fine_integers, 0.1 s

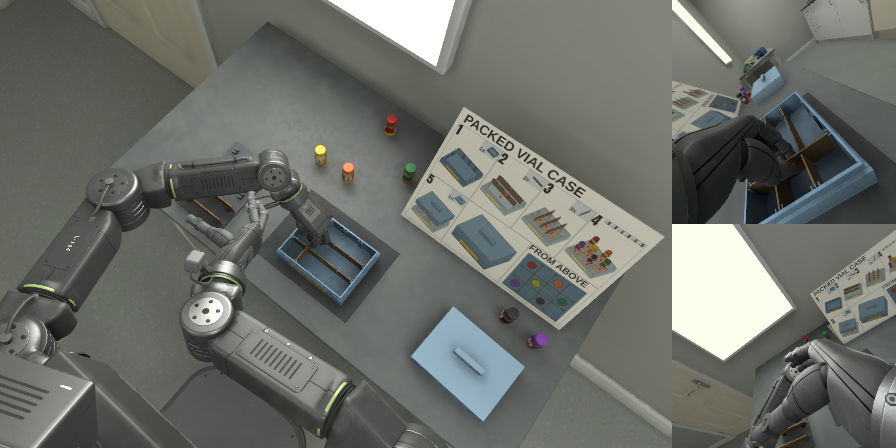R 425 96 382, 28 92 -28, 89 -36 -27, 81, tips 13 -10 103, 18 89 104, 3 90 105, -11 90 102, -24 88 86. L 560 44 38, -8 -9 -99, -5 99 -9, 0, tips 13 -32 104, 21 -45 106, 6 -46 105, -8 -34 48, -18 -34 44. Base. Camera 294 -228 1093, 29 23 -93, 62 -78 0
42497,9566,38152,-17692,-9423,-10677,8060,1252,-1035,10329,1776,8900,10427,330,8964,10528,-1056,8992,10217,-2366,8786,8575,55966,4392,3844,750,-30561,1371,42,1308,-3215,10423,2089,-4478,10564,572,-4556,10492,-802,-3419,4832,-1782,-3364,4376,0,0,0

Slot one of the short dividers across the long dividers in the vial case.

42496,9584,38159,-17689,-9421,-10681,8060,1252,-1034,10329,1776,8898,10428,329,8961,10529,-1056,8989,10218,-2365,8784,8576,55970,4578,5658,483,-30547,1365,447,1323,-3084,10414,2089,-4778,10564,572,-4856,10492,-808,-3432,4815,-1755,-3367,4370,-4,-6,1
